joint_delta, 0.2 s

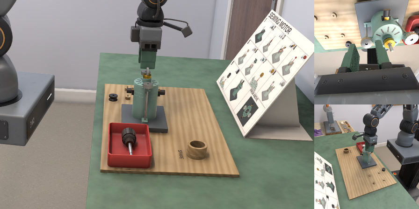R joints -20 16 113 0 51 9, 441 142 965, 0 0 -100, 19 -98 0, 36. Torso joints 482. Base. Camera 505 -1205 1409, -2 92 -39, 99 5 8

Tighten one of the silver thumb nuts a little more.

R499514504500482526500 B500500500
